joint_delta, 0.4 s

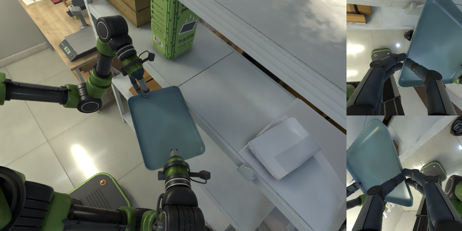R joints 44 37 133 -87 112 -14, 445 -336 676, 32 37 -87, -50 -72 -48, 0, tips 0 -8 144, 12 4 146, -12 10 145. L joints -17 46 112 65 -111 151, 526 -66 676, 5 -37 -93, -12 -93 36, 0, tips 0 8 144, 12 -3 145, -12 -9 146. Torso joints 836. Camera 300 -444 1288, 36 34 -87, 77 -64 7

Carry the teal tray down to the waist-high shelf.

R535466554533497525500t500528482i500477487m500479490 L499471540524492517501t500473483i500520489m500525487
